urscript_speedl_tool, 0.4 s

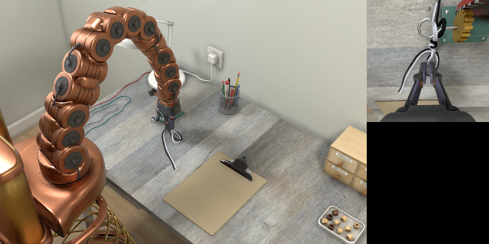R -57 1227 1334, 0 100 0, 67 0 74, 7. Camera 1275, 0 67 74, 100 0 0

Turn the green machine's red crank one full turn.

speedl(in_tool([0.000, 0.000, -0.007, 0.00, 0.00, 0.00]), a=5)
rq_move(199)
